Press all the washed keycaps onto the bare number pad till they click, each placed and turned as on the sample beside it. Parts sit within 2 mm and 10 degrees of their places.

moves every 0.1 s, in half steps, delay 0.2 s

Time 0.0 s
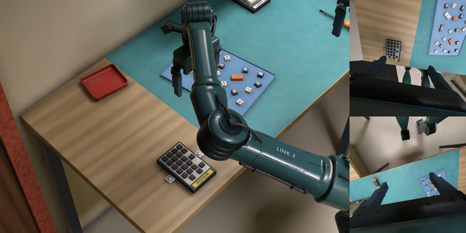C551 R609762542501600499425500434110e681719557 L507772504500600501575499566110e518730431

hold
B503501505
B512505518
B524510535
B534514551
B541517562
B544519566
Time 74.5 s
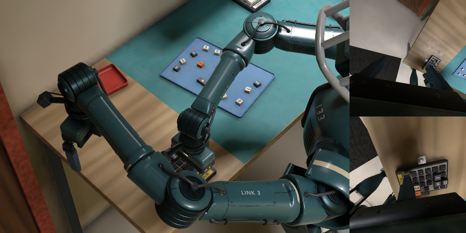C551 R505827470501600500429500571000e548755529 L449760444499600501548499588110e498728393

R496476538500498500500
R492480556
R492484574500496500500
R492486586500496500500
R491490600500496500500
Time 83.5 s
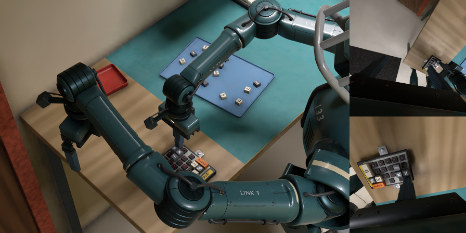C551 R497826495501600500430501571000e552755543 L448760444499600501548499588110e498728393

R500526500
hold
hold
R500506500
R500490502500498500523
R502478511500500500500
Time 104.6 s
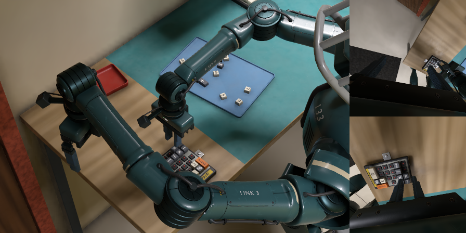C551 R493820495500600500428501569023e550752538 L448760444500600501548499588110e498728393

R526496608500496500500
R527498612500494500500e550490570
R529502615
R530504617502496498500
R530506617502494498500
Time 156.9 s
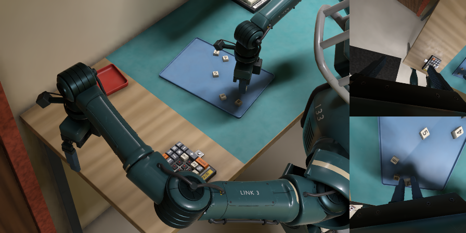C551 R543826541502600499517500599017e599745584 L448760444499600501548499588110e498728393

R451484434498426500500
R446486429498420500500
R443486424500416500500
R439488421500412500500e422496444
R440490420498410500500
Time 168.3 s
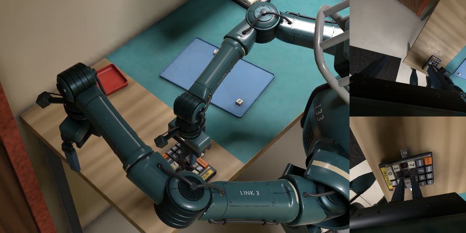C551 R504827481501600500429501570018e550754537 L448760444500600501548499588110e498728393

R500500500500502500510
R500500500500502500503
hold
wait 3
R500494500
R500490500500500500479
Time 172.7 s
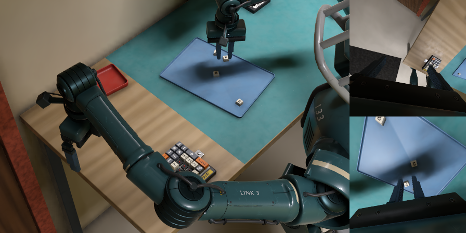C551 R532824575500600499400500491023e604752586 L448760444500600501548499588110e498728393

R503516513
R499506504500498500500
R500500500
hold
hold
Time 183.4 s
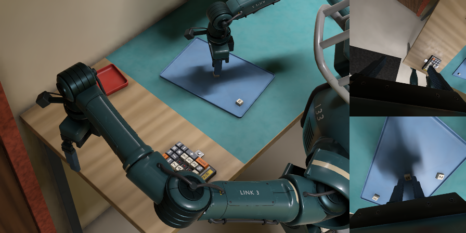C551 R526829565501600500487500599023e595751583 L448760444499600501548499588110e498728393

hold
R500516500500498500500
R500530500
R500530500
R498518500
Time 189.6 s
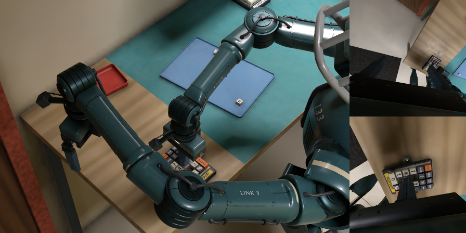C551 R500825478501600500429500571000e549754533 L448760444500600501548499588110e498728393

R500518500
R500522500
R500524500
R500524500
hold
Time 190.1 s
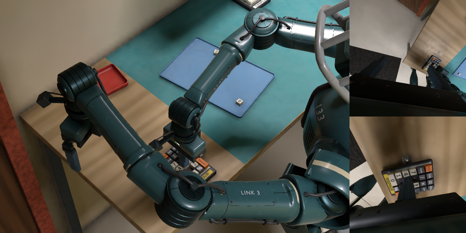C551 R500827478500600500430500571000e548755532 L449759444499600501548499588110e498728393

hold
R500506500
R502490502500498500523
R506474510
R516464522
R528470539
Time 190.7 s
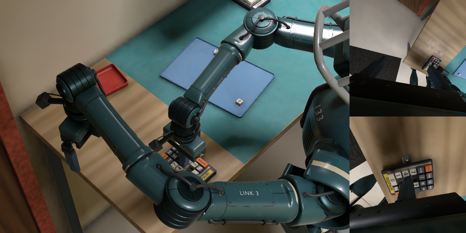C551 R500826478500600500429500570003e549754533 L448760444500600501548499588110e498728393

R539478555
R550484572
R558488582
R566494592e563478589
R569500597
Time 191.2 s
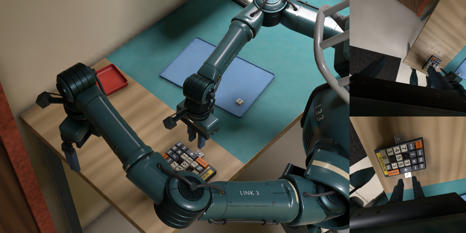C551 R512819495500600500429500570023e558748552 L448760444500600501548499588110e498728393

R570506601
R570510601
R567514596
R563520589
R557524578
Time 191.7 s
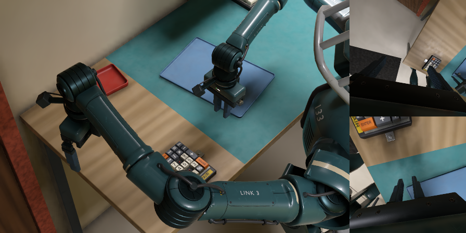C551 R531820521500600499429501571023e580746575 L448760444500600501548499588110e498728393

R545528565e563510532
R533532548e543510519
R520532529
R512520513
R503508505
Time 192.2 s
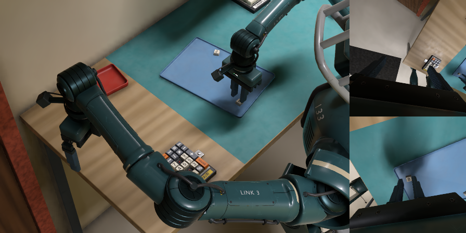C551 R541827535500600499429501570023e594749583 L448760444499600501548499588110e498728393

hold
hold
R500514500500498500500
R500528500
R500528500
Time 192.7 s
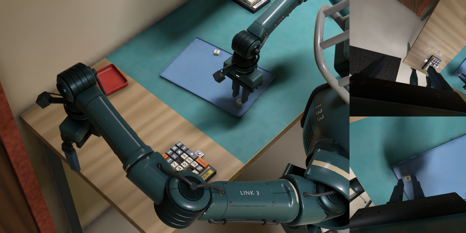C551 R542829537501600499429501570023e596750583 L448760444500600501548499588110e498728393

R500520500
R500510500
R500506500
hold
R500500500500500500489
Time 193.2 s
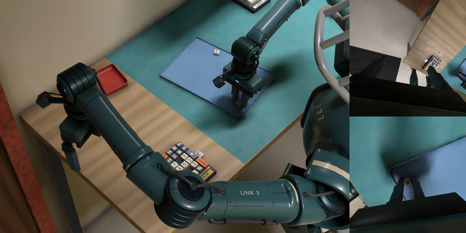C551 R542834537501600499428501570023e595753583 L448760444499600501548499588110e498728393

hold
hold
hold
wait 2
R500490500
R500476498
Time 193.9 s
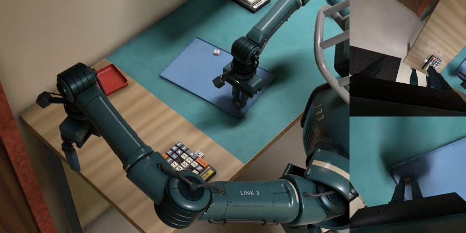C551 R542834537501600499428501570017e595753583 L448760444500600501548499588110e498728393

R492468490500506500500
R482464480500516500500
R469466463500530498500
R456470446500544500500e441482471
R445472433500554500500e425482457
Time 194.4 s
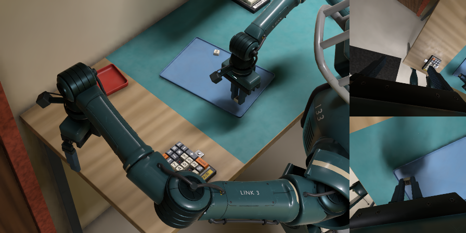C551 R539826532501600499438501578017e591750581 L448760444499600501548499588110e498728393

R437474421498564500500e419486448
R429480411498572502500e415490437
R424484408500576502500
R424488406500576500500
R426494406500576500500
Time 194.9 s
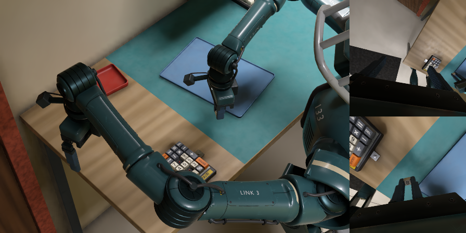C551 R523821513501600499486501599017e573746570 L448760444499600501548499588110e498728393

R427498411500574502500
R432504418500568502500
R442512428500560500500
R451518440500550500500
R466524460502536502500
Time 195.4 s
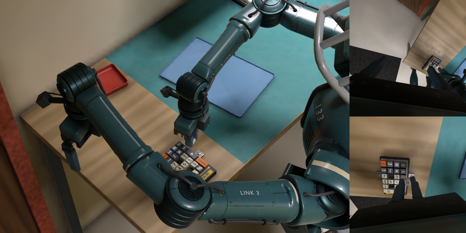C551 R502821488501600500555500583017e552749541 L448760444499600501548499588110e498728393

R478528477502524502500
R488520489
hold
hold
hold
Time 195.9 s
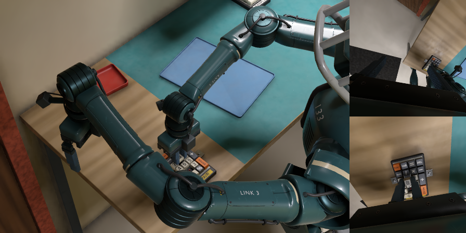C551 R497825481501600500571499571017e548752532 L448760444500600501548499588110e498728393

hold
R500504502500502500500
R500508502
R500508502
R500504500
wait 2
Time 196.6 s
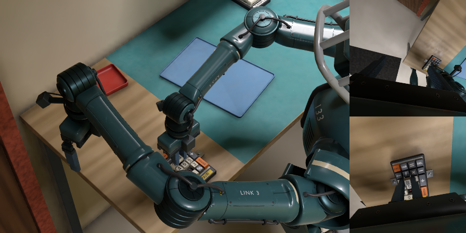C551 R497827481500600500571500570017e548753532 L448760444500600501548499588110e498728393

R502498500
R502496498
R500498500
R500504500
hold
hold
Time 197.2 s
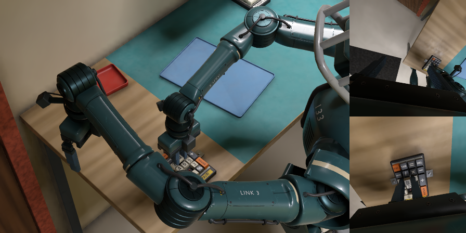C551 R497827481500600500571500570017e548753532 L448760444500600501548499588110e498728393

hold
R500500500500500500510
R500500500500500500503
hold
hold
hold
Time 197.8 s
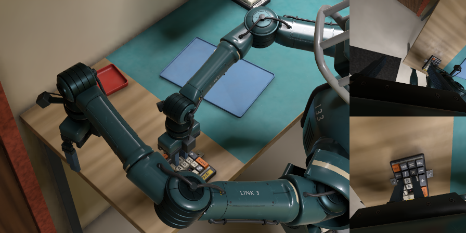C551 R497827481500600500571500570024e548753532 L448760444500600501548499588110e498728393

hold
hold
R500494500
R500488500500500500480
hold
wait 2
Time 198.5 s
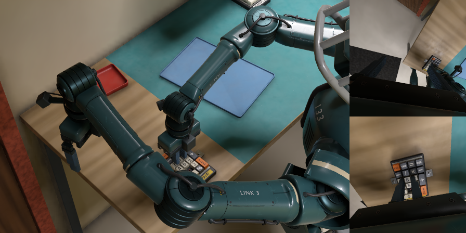C551 R497825481500600500571500570008e549752532 L448760444500600501548499588110e498728393

hold
R500510500
R500518500
R500522500
R500524500
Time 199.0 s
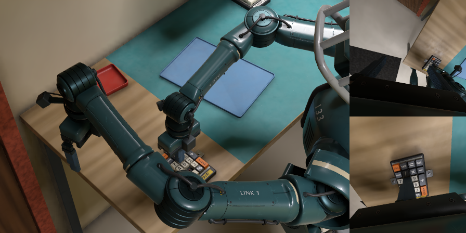C551 R497827481500600500571500570000e549753532 L448760444499600501548499588110e498728393

R500526500
hold
hold
R500506500
R500490502500500498523
R500480508498502500500
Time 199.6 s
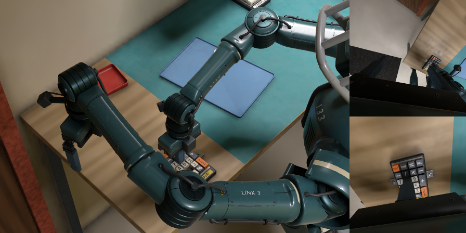C551 R497827481500600500571500570000e548753532 L449760444499600501548499588110e498728393

R504472517498504502500
R511476535500508500500
R514480550502514500500
R519486565500518500500
R522488578500522500500
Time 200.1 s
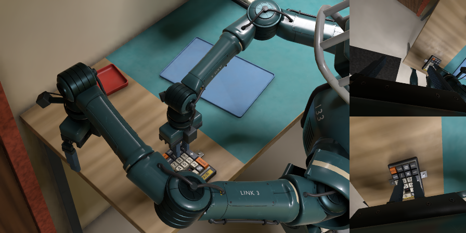C551 R499821488500600500575500566023e551749539 L448760444500600501548499588110e498728393

R525490591500526500500
R528492600500528500500
R528494606500530498500e554484571
R531498613500530498500e559486568
R534500620500532498500e565490567
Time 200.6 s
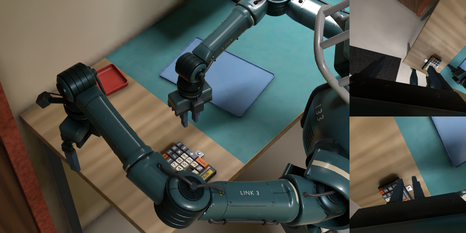C551 R506819513500600500589500546023e563745558 L448760444500600501548499588110e498728393

R535502622500534500500
R535504622500534500500
R535508622500534498500
R535510622500534498500
R534510616500532500500
